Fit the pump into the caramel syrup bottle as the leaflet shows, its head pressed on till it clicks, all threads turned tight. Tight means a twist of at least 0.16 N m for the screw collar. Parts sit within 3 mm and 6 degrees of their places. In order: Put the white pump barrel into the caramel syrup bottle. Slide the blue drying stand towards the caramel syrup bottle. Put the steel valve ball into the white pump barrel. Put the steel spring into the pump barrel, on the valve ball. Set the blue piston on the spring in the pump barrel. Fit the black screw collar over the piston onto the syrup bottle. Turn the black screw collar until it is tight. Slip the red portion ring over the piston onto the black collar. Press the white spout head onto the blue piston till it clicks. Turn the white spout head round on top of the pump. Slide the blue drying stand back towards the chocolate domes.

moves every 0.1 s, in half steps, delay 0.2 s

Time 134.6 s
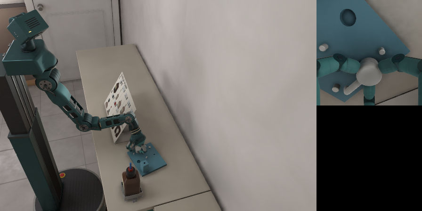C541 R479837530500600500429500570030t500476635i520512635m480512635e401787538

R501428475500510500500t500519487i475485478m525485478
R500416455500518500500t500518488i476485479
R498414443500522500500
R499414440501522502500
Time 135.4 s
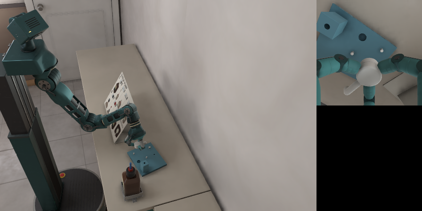C541 R479806513500600500446500584028t500478635i519511635m480511635e414780532

R499416440500524500500
R498416438501522502500
R499420436499516503500
R500430428498512501500
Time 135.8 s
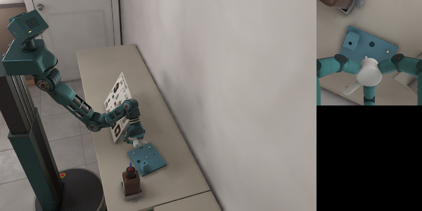C541 R479788500501600500462500593028t500478635i519511635m480511635e424771524

R499456416500520500500
R498484405500532500500
R499498407500536500500
R499500418499534498500
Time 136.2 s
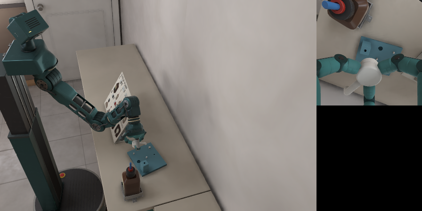C541 R479776481500600500480500598028t500478635i519511635m480511635e429763514

R500500437497528499500
R499500458498518501500
R499498480498508501500
R499498494
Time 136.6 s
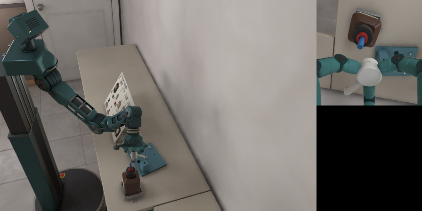C541 R479776466500600500500500600028t500478635i519511635m480511635e431757506

hold
hold
hold
hold
R501500502
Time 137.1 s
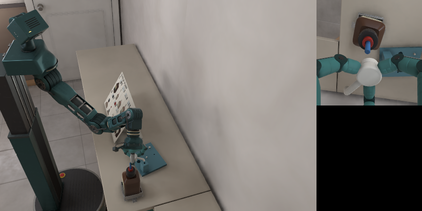C541 R479776466500600499501501600028t500478635i519511635m480511635e431757506

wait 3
R483506488
R471512477
R477510480
R491508491
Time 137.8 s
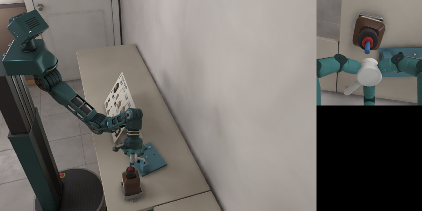C541 R476777464499600499501501600028t500478635i519511635m480511635e429759505

R500508500
R501510502
R501510502
R500510500
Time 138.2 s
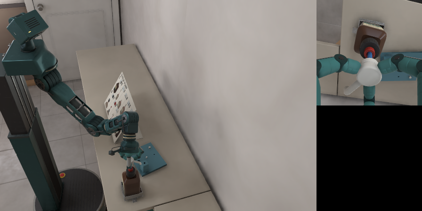C541 R474779462500600499501501600028t500478635i519511635m480511635e427760505

hold
hold
hold
R501512502
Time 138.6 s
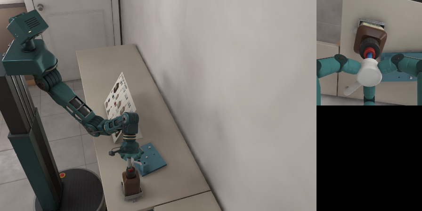C541 R474779462500600499501501600028t500478635i519511635m480511635e427761505

R501520502
R498524501
R498528501
R501530502503500501500
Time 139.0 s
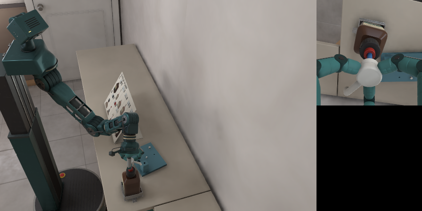C541 R474781462500600499501501600028t500478634i519511634m480511634e427761505

R503532501
R502532499
hold
hold
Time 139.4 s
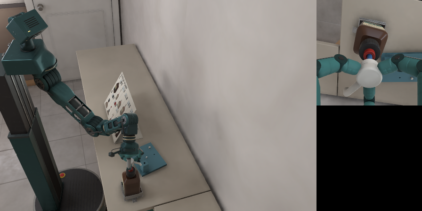C541 R474781462502600499501501600028t500478633i519511633m480511634e426762505

R501534502i476486481m525486481
R501536502
R501536502
hold
hold
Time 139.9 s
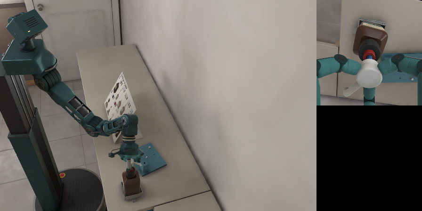C541 R474782462501600499501501600028t500478633i519511633m480511633e426762505

R501514502502512504500
R501502502504526503500
R500500500503536501500
R500500500501540502500t500513492i480489486m520489486
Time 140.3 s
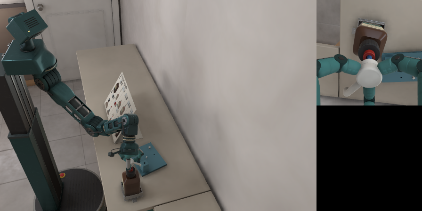C541 R474782462501600500510500600028t500478634i519511634m480511634e427761505

R499502503501530502500t500505497i492496496m508495496
R499502503500516500500t500499500i499500500m501500500
Ri501500500m499500500
R502504499500498500500t500499499
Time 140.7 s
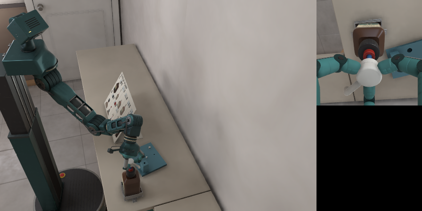C541 R474782463501600500531500595030t500477634i520511635m480512635e429758505

R502504499500484500500t500498499i501501499m499501499
R500504500500466500500t500496500i503501500m498501500
R498504501500440500500m498501500
R500502500500418500500i502501500m498501500
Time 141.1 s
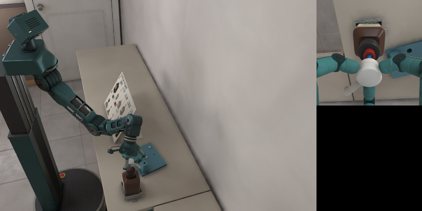C541 R474782462501600500519500598035t500474634i522513634m478513635e428760505

R499500498500408500500t500499501i502501501m498501501
R499500498499414498500t500498503i499500502m501500502
R500500500499448498500t500504502i498499502m503499502
Rt500506501i497498501
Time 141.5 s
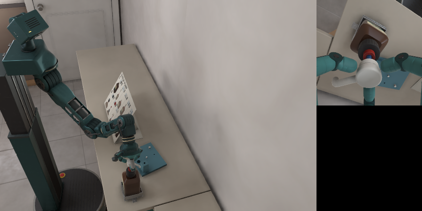C541 R474782462500600500453500588039t500471636i523514636m476514636e422766504

R500502500500502500500i496498500m504498500
R500502500t500499500i499500500m501499500
Rt500506496i489494493m511493493
Rt500515490i480488484m521488484
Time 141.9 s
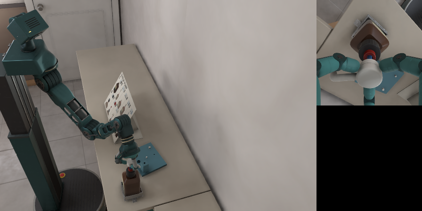C541 R474782462500600500452500588033t500475637i522512637m479512637e421766504

Rt500518488i477487481m524486480
R499502503500510500500t500514492i481489487m519489486
R500502504500526500500t500510495i485491491m514492491
R500502504500554500500t500508496i488493493m512493493
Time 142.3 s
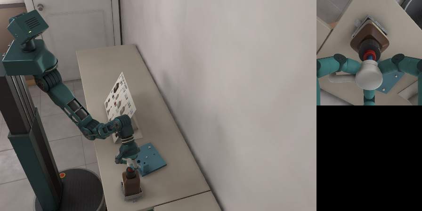C541 R474783462501600500455500589028t500477634i520511634m481511634e421766504

R501500502501580502500t500507497i489494494m510494494
R501500502501590502500t500506497i490494494m510494494
R502500499500586500500t500504498i493496496m507496496
R500500500500556500500t500502499i497498499m503498499
